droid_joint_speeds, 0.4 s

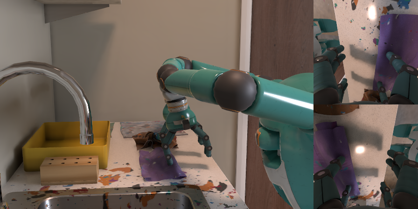R joints 123 52 -78 103 117 -92 -102, 417 -58 47, -22 0 -98, -98 0 22, 99, tips 0 -59 145, 12 58 147, -12 57 146. L joints 126 53 -83 103 -62 89 76, 422 57 44, -21 0 -98, 98 0 -21, 100, tips 0 59 145, 12 -58 147, -12 -58 147. Torso joints 393. Base. Camera 637 1159 412, -11 -98 -18, -99 11 -1

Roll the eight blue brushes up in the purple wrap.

[0.00, 0.00, 0.00, 0.00, 0.00, 0.00, 0.00, 0.21, 0.000, 0.000, 0.000, 0.000, 0.000, 0.000, 0.000, 0.000, 0.000, 0.00, 0.00, 0.00, 0.00, 0.00, 0.00, 0.00, 0.21, 0.000, 0.001, 0.002, 0.000, 0.000, 0.000, 0.000, 0.000, 0.000, 0.000, 0.000, 0.000, 0.000]
